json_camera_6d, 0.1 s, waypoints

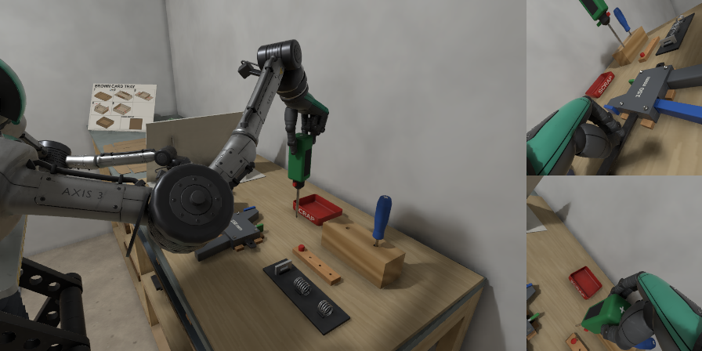R 86 -69 704, 1 92 40, 63 -31 71, 36, tips 15 20 124, 25 71 126, 7 71 126, -10 43 56, -22 42 51. L -136 99 935, 27 89 37, -96 21 19, 0, tips 15 -48 122, 24 -51 126, 5 -48 124, -10 -43 56, -22 -42 51. Base. Camera 508, 0 -92 -40
{"right": {"position": [0.086, -0.069, 0.704], "rotation": [-0.774, -0.241, 0.586, 0.633, -0.313, 0.707], "gripper": 0.036, "thumb": [0.015, 0.020, 0.124], "index": [0.025, 0.071, 0.126], "middle": [0.007, 0.071, 0.126], "ring": [-0.010, 0.043, 0.056], "little": [-0.022, 0.042, 0.051]}, "left": {"position": [-0.136, 0.099, 0.935], "rotation": [-0.090, 0.405, -0.910, -0.960, 0.209, 0.188], "gripper": 0.000, "thumb": [0.015, -0.048, 0.122], "index": [0.024, -0.051, 0.126], "middle": [0.005, -0.048, 0.124], "ring": [-0.010, -0.043, 0.056], "little": [-0.022, -0.042, 0.051]}, "base": [0.000, 0.000, 0.000]}

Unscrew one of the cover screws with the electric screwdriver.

{"right": {"position": [0.013, -0.067, 0.722], "rotation": [-0.872, -0.185, 0.453, 0.489, -0.351, 0.799], "gripper": 0.022, "thumb": [0.019, 0.057, 0.111], "index": [0.022, 0.052, 0.120], "middle": [0.006, 0.052, 0.119], "ring": [-0.010, 0.043, 0.056], "little": [-0.021, 0.041, 0.052]}, "left": {"position": [-0.137, 0.101, 0.936], "rotation": [-0.086, 0.406, -0.910, -0.962, 0.205, 0.182], "gripper": 0.000, "thumb": [0.017, -0.060, 0.116], "index": [0.021, -0.040, 0.121], "middle": [0.005, -0.041, 0.120], "ring": [-0.010, -0.042, 0.057], "little": [-0.022, -0.041, 0.053]}, "base": [0.000, 0.000, 0.001]}
